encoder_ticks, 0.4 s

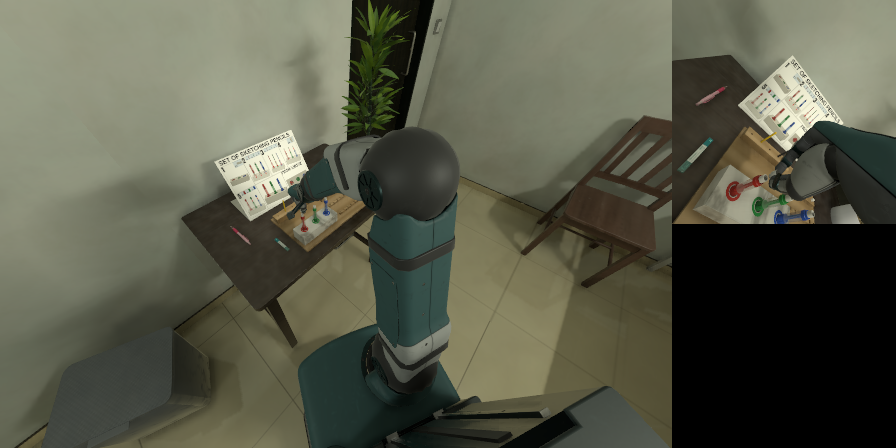R joints -8 13 121 3 -12, 583 79 172, 14 -11 -98, 95 30 10, 0, tips 15 38 124, 16 57 125, 7 45 65. Torso joints 529. Base. Camera 14 148 728, 62 -21 -75, -32 -95 0
1960,2195,3419,2086,1908,0,15,38,124,16,57,125,7,45,65,529,0,0,2048

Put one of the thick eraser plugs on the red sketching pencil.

1960,2206,3423,2071,1908,0,16,43,123,17,53,124,7,45,65,529,0,0,2048
